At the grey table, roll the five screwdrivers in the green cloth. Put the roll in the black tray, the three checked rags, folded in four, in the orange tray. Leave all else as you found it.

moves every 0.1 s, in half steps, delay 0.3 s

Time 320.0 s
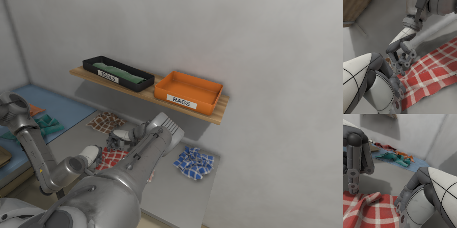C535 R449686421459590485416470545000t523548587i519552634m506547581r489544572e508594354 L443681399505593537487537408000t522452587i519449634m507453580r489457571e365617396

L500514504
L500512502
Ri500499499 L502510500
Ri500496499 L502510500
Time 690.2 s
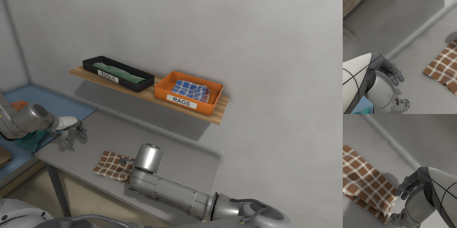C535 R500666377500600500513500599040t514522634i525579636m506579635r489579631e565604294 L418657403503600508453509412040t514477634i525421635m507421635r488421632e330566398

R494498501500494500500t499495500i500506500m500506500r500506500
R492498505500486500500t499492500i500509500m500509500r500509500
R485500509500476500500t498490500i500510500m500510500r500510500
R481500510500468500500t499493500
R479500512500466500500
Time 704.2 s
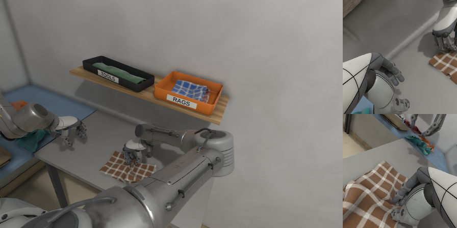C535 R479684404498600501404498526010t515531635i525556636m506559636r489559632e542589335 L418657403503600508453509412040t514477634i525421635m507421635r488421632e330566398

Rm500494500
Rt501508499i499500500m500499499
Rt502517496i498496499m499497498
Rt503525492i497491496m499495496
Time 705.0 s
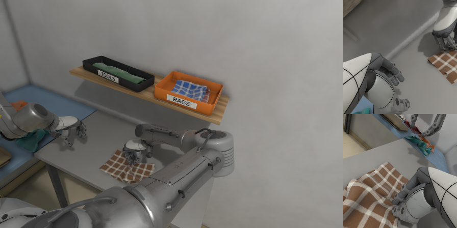C535 R478684404498600501404498526000t516537634i524552635m506555636r489552632e542589335 L418657403503600508453509412040t514477634i525421635m507421635r488421632e330566398

Rt502523492i498488495
Rt502522492
Rt502523492m500493496
Rt503523492m500492496
Rt503524492
Rt503524491
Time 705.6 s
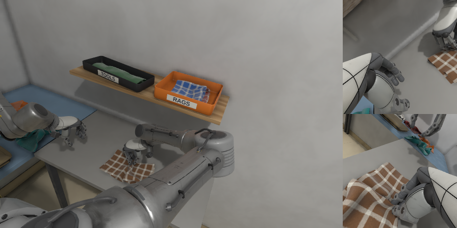C535 R478684404498600501404498526000t516537634i526551635m506555636r489552632e542589335 L418657403503600508453509412040t514477634i525421635m507421635r488421632e330566398

Rt503524491
Rt503524491
Rt503524491
Rt503524491
Rt503524491
Rt503524491
Rt503524491
Rt503524491
Rt503524491
Rt503524491
Rt503524491
Rt503524491
Rt503524491
Rt503524491
Rt503524491
Rt503524491
Rt503524491
Rt503524491
Rt503524491
Rt503524491
Rt503524491
R500500496t503524491
R500496496t503524491
R500492496t503523492e498492504
R501484494t503523492e502486500
R501478492t502523492
R501478490t502523492i495489495m500491496
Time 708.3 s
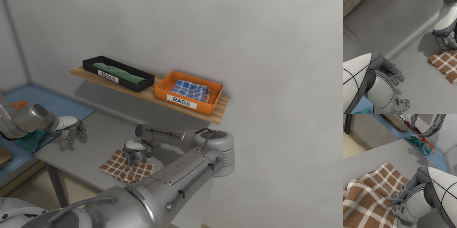C535 R479684403498600500404498526000t516538634i527551635m506555636r489552632e542588335 L418657404503600508453509412040t514477634i525421635m507421635r488421632e330566398

R501476492t502523492
R499476492t502523492m499491496
R497474490t502523491
R497476490t502523491m498490495
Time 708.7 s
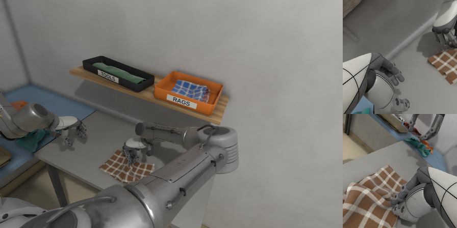C535 R479680402498600501404498526000t517539634i526552635m508555636r489552632e544584334 L418657404503600508453509412040t514477634i525421635m507421635r488421632e330566398

R499474490t502523491
R499474490t502523491
R499474490t502523491e502480500
R497476490t502523491
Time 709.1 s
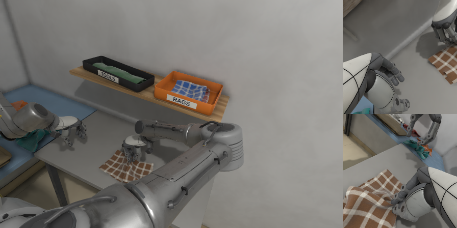C535 R478675401498600501404498526000t517539634i526552635m506554636r489552632e545580333 L418657404503600508453509412040t514477634i525421635m507421635r488421632e330566398

R499478492t502523491
R499486492t502523491
R499492494t502523491
Rt502523491
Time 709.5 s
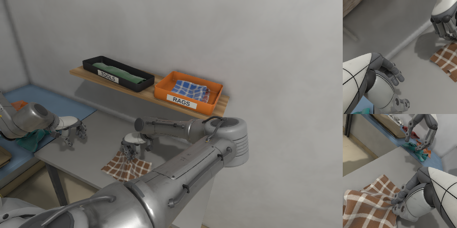C535 R478670399498600501404498526000t517539634i526552635m506554636r489552632e546576333 L418657404503600508453509412040t514477634i525421635m507421635r488421632e330566398

R500498498t502523491
Rt502523491
Rt502523491
R499494494502502498500t502523491
R499488490504502496500t502523491
R497482486508502495500t502523491
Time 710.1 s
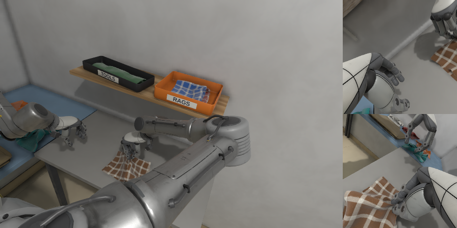C535 R478669399498600501404498526000t517539634i526552635m506554636r489552632e547575333 L418657404503600508453509412040t514477634i525421635m507421635r488421632e330566398

R494480481510502495500t502523491
R494476479513502493500t502523491
R494476477513502493500t502523491
R494474479512500495500t502523491e492444499
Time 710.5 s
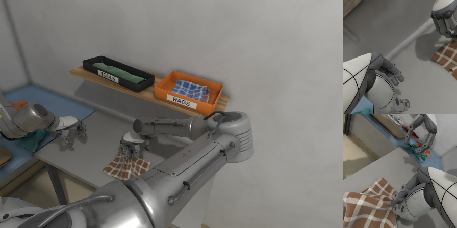C535 R477667398501600505404499528000t517539634i526552635m506554636r489552632e547568332 L418657404503600508453509412040t514477634i525421635m507421635r488421632e330566398

R494472479510500495500t502523491e505472490
R496468482512502495500t502523491e524504476
R497466484512502497500t502523491e535522467
R499464488512502497500t502523491e531522469
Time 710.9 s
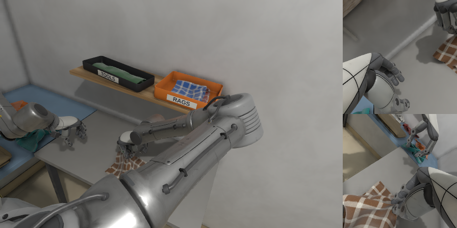C535 R476662394505599513404501528000t517539634i526552635m506554636r489552632e546557331 L418657404503600508453509412040t514477634i525421635m507421635r488421632e330566398

R499464490512502495500t502523491e525518472
R499464490514502495500t502523491e522514474
R499464490514502495500t502523491
R499464490514502495500t502523491
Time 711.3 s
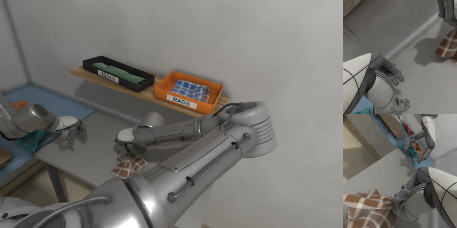C535 R476655392509597521405502530000t517539634i526552635m506554636r489552632e553562324 L418657403503600508453509412040t514477634i525421635m507421635r488421632e330566398

R501466492514504495500t502523491
R502466496516502495500t502523491
R504468498518502496500t502523491
R502470500519502494500t502523491
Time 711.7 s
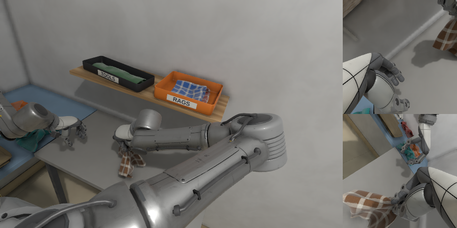C535 R476648391513594531405503532000t517539634i526552635m506554636r489552632e558565319 L418657403503600508453509412040t514477634i525421635m507421635r488421632e330566398

R502468500519502494500t502523491
R502468500519502494500t502523491
R502470498519502494500t502523491
R502476500514502495500t502523491
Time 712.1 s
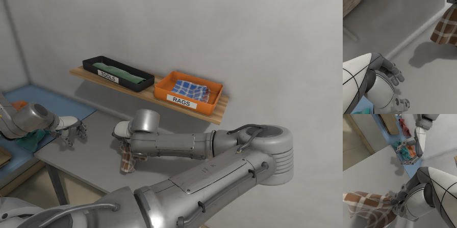C535 R477641392517589542406502534000t517539634i526552635m506554636r489552632e560568315 L418657403503600508453509412040t514477634i525421635m507421635r488421632e330565398

R502482500510500497500t502523491
R500490498506500499500t502523491
R500494498t502523491
R500498498t502523491
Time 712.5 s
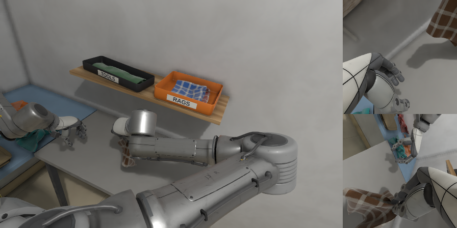C535 R477635393521583551407502535000t517539634i526552635m506554636r489552632e562570313 L418657403503600508453509412040t514477634i525421635m507421635r488421632e330565398

Rt502523491
Rt502523491
Rt502523491
Rt502523491
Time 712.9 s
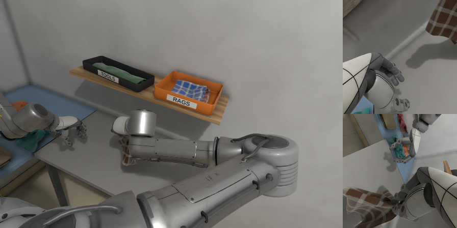C535 R477634393522582553407502535000t517539634i526552635m506554636r489552632e562571312 L418657404503600508453509412040t514477634i525421635m507421635r488421632e330565398

Rt502523491
Rt502523491
Rt502523491
Rt502523491
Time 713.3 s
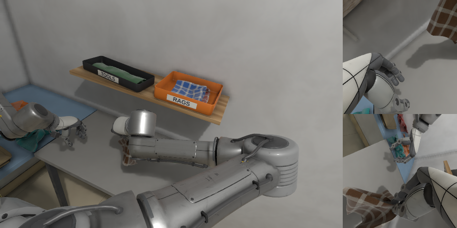C535 R477634393522582553407502535000t517539634i526552635m506554636r489552632e562571312 L418657404503600508453509412040t514477634i525421635m507421635r488421632e330565398

Rt502523491
Rt502523491
Rt502523491
Rt502523491
Rt502523491
Rt502523491
R502492496500504500500t502523491
R505484494498508502500t502523491
R509474493494512505500t502523491
R511464491489518507500t502523491
R513458489487522509500t502523491
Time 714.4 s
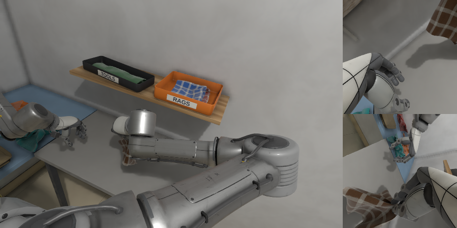C535 R478633392523583552407502538000t517540634i526552635m506554636r489552632e562570312 L418657404503600508453509412040t514477634i525421635m507421635r488421632e330565398

R513456489489522509500t502523491
R515456489489522509500t502523491e501456488
R515456489487522509500t502523491e501452488
R515456491487522509500t502523491e501456488
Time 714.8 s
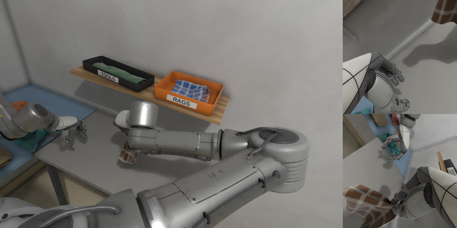C535 R481626391524588542414499550000t517540634i526552635m506554636r489552632e563563310 L418657404503600508453509412040t514477634i525421635m507421635r488421632e330565398

R515456491489522509500t502523491e499458488
R515456489489522509500t502523491
R515456489487522509500t502523491
R515456489487522509500t502523491
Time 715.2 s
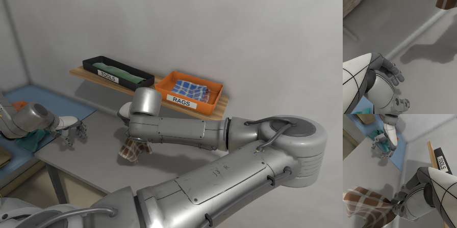C535 R484617388523592531423498563000t517540634i526552635m506554636r489552632e563554307 L418657404503600508453509412040t514477634i525421635m507421635r488421632e330565398

R515456489489524509500t502523491
R515456489489524509500t502523491
R515458489487522509500t502523491
R515462491489518509500t502523491
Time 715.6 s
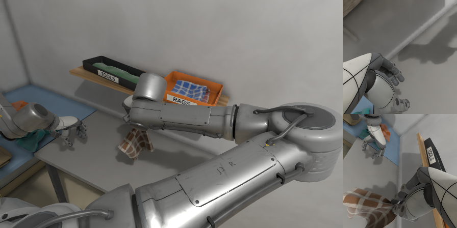C535 R487609386521596519434499575000t517540634i526552635m506554636r489552632e562546304 L418657404503600508453509412040t514477634i525421635m507421635r488421632e330566398

R511470493491514507500t502523491
R506482495496510504500t502523491
R502490496t502523491
Rt502523491
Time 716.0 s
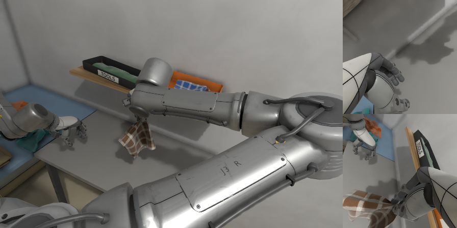C535 R489602384516598509444501583000t517540634i526552635m506553636r489552632e562540300 L418657403503600508453509412040t514477634i525421635m507421635r488421632e330566398

Rt502523491
Rt502523491
Rt502523491
Rt502523491
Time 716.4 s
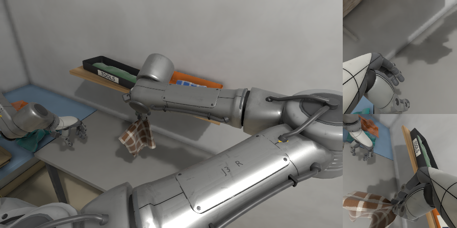C535 R490601384516598508446502584000t517540634i526552635m506553636r489552632e562539300 L418657404503600508453509412040t514477634i525421635m507421635r488421632e330566398

R502500498t502523491
Rt502523491
Rt502523491
Rt502523491
Rt502523491
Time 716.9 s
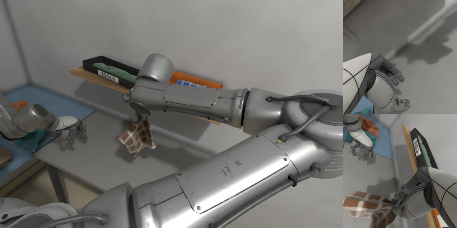C535 R490601384516598508446502584000t517540634i526552635m506553636r489552632e562539300 L418657403503600508453509412040t514477634i525421635m507421635r488421632e330566398

Rt502523491
Rt502523491
Rt502523491
Rt502523491
Rt502523491
Rt502523491
R504490496500504500500t502523491
R508482497498508502500t502523491
R514470497498512504500t502523491
R518460498497518506500t502523491
R522454496495520506500t502523491
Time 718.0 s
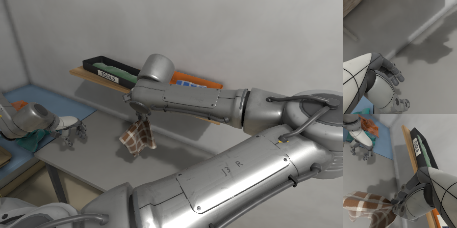C535 R491600384516598508448502585000t517540634i526552635m506553636r489552632e562538299 L418657404503600508453509412040t514477634i525421635m507421635r488421632e330566398

R522454496495520506500t502523492
R522454498495520506500t502523492e493474483
R524454498495522506500t502522491
R522454498497522506500t502523491
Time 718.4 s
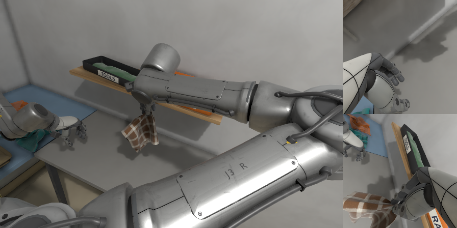C535 R495592384513599503458502591000t517540634i526552635m506553636r489552632e562534295 L418657403503600508453509412040t514477634i525421635m507421635r488421632e330566398

R522454496497520506500t502523491
R522456496498520504500t502523491
R524456498498522504500t502523491
R526458498498522504500t502523491
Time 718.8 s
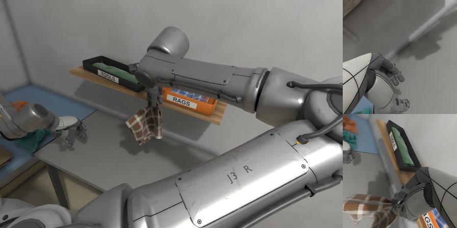C535 R499583384508600499473503596000t517540635i526552635m506554636r489552632e561530291 L418657404503600508453509412040t514477634i525421635m507421635r488421632e330566398

R526458498498522504500t502523491
R526458498500524504500t502523491
R524460498500524504500t502523491
R524460498499524506500t502523491
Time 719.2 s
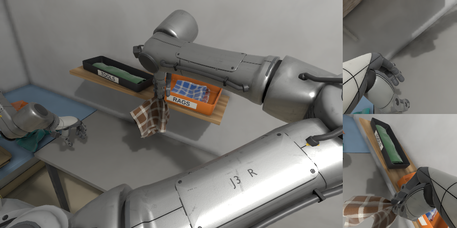C535 R505574383505600496487504599000t517540635i526552635m506554636r489552632e560527288 L418657404503600508453509412040t514477634i525421635m507421635r488421632e330566398

R524460498500522504500t502523491e493482493
R522464500500520504500t502523491
R516472499500514502500t502523491
R508484497500508502500t502523491
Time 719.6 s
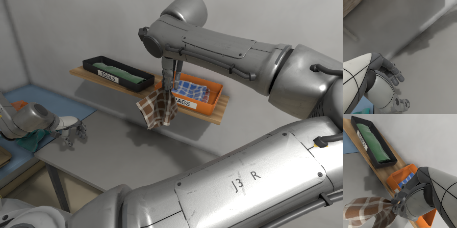C535 R510566383500600496504504600000t517540634i526552635m506554636r489552632e559524286 L418657403503600508453509412040t514477634i525421635m507421635r488421632e330566398

R502494496t502523491
Rt502522491
Rt502522491
Rt502523491
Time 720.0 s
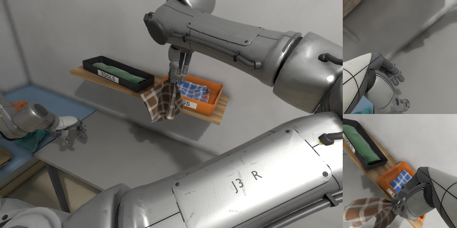C535 R512562383498600495513505599000t517540634i526552635m506554636r489552632e559523285 L418657403503600508453509412040t514477634i525421635m507421635r488421632e330566398

Rt502523491
Rt502523491
Rt502522491
Rt502522491
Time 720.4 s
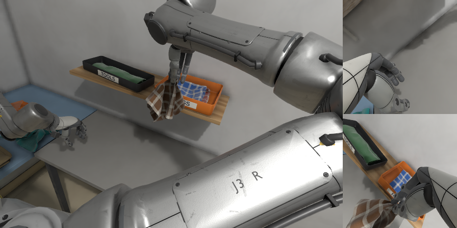C535 R513562383498600495513505599000t517540634i526552635m506554636r489552632e559523285 L418657403503600508453509412040t514477634i525421635m507421635r488421632e330566398

Rt502523491
Rt502523491
Rt502523491
Rt502523491
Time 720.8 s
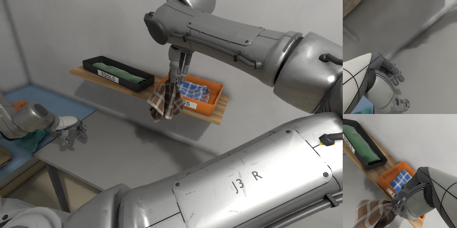C535 R513562383498600495513505599000t517540634i526552635m506553636r489552632e559523285 L418657403503600508453509412040t514477634i525421635m507421635r488421632e330566398

Rt502523491
Rt502523491
Rt502523491
Rt502523491
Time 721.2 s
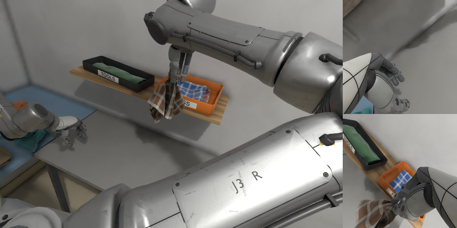C535 R512562383498600495513505599000t517540634i526552635m506554636r489552632e559523285 L418657403503600508453509412040t514477634i525421635m507421635r488421632e330566398

Rt502523491
Rt502523491
Rt502523491
Rt502523491
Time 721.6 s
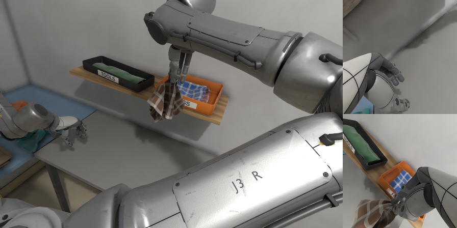C535 R512562383498600495513505599000t517540634i526552635m506554636r489552632e559523285 L418657403503600508453509412040t514477634i525421635m507421635r488421632e330566398

Rt502523491
Rt502523491
Rt502523491
Rt502523491
Rt502523491
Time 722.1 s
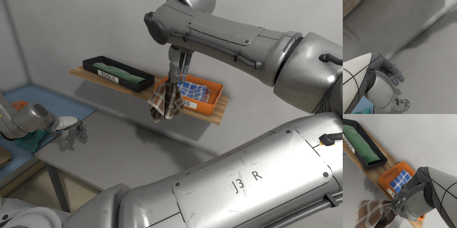C535 R513562383498600495513505599000t517540634i526552635m506554636r489552632e559523285 L418657403503600508453509412040t514477634i525421635m507421635r488421632e330566398

R498498498498500498500t502523491
R498498498496500496500t502523491
R498498498495500492500t502523491
R496498500493498487500t502523491
R494498499489496485500t502523491
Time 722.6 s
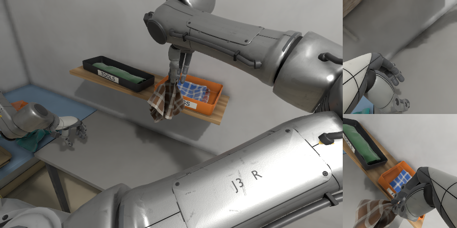C535 R512562383499600494513506599000t517540634i526552635m506554636r489552632e558522286 L418657403503600508453509412040t514477634i525421635m507421635r488421632e330566398

R494498499489496485500t502523491
R494498499489498485500t502523491
R496498500489498483500t502523491
R494498497489496483500t502523491
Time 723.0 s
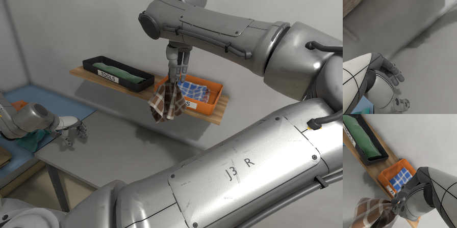C535 R512562384509599488512511599000t517540634i526552635m506554636r489552632e555520291 L418657404503600508453509412040t514477634i525421635m507421635r488421632e330566398

R494498497489496485500t502523491
R496500498487498485500t502522491
R496500500487498485500t502522491
R496500500489498485500t502523491
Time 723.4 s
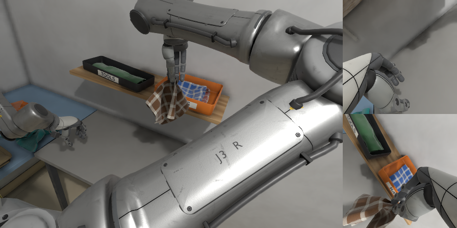C535 R512562383520596480511518598000t517540634i526552635m506554636r489552632e552517296 L418657404503600508453509412040t514477634i525421635m507421635r488421632e330566398

R496500498493498487500t502523491
R498498498495498492500t502522491
Rt502522491
Rt502522491
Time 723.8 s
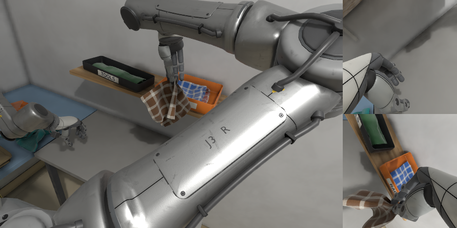C535 R511562384530592473512524596000t517540634i526552635m506553636r489552632e548515301 L418657404503600508453509412040t514477634i525421635m507421635r488421632e330566398

R500500496t502522491
Rt502523491
Rt502523491
Rt502522491
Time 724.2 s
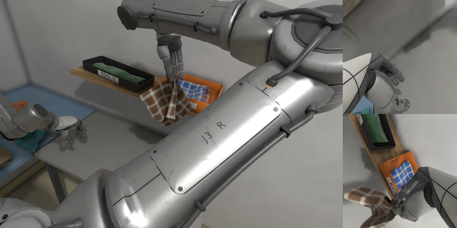C535 R511562384531591472512525596000t517540634i526552635m506553636r489552632e547515302 L418657404503600508453509412040t514477634i525421635m507421635r488421632e330566398

Rt502522491
Rt502523491
Rt502523491
Rt502523491
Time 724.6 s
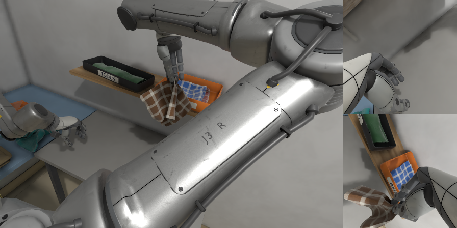C535 R511562384531591472512525596000t517540634i526552635m506553636r489552632e547515302 L418657404503600508453509412040t514477634i525421635m507421635r488421632e330566398

Rt502522491
Rt502522491
Rt502523491
Rt502523491
